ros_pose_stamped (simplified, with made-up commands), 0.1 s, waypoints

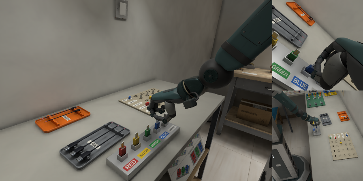R 41 -456 57, -1 -13 -99, -8 -99 13, 0, tips 18 40 103, 20 51 105, 6 44 65. Base. Camera 446 -244 328, -75 -57 -35, -62 78 5
pose: {position: {x: 0.0410, y: -0.4556, z: 0.0569}, orientation: {x: 0.997, y: -0.039, z: 0.000, w: 0.066}}
gripper: {position: 0.0000}
thumb: {thumb_x: 0.0176, thumb_y: 0.0403, thumb_z: 0.1033}
index: {index_x: 0.0197, index_y: 0.0508, index_z: 0.1046}
middle: {middle_x: 0.0064, middle_y: 0.0441, middle_z: 0.0646}
base: {forward: 0.0000, left: 0.0000, turn_left: 0.000}

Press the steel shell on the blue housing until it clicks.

pose: {position: {x: 0.0411, y: -0.4548, z: 0.0593}, orientation: {x: 0.997, y: -0.040, z: -0.003, w: 0.058}}
thumb: {thumb_x: 0.0206, thumb_y: 0.0590, thumb_z: 0.0928}
index: {index_x: 0.0236, index_y: 0.0331, index_z: 0.0940}
middle: {middle_x: 0.0063, middle_y: 0.0451, middle_z: 0.0631}
